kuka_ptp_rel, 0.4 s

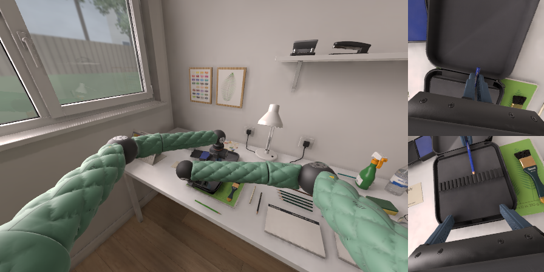R joints 78 13 -95 100 44 -97 111, 760 120 51, 52 -22 -82, -39 -92 0, 104. L joints 84 21 -95 74 83 -76 30, 945 26 58, 10 -5 -99, -39 -92 1, 7. Torso joints 588. Base. Camera 154 13 639, 89 13 -43, 14 -99 0

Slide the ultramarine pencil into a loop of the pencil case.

L: PTP_REL {A1 -0.04, A2 1.84, A3 -0.04, A4 3.60, A5 -0.67, A6 -0.34, A7 1.78}
L: GRIP(0.0)
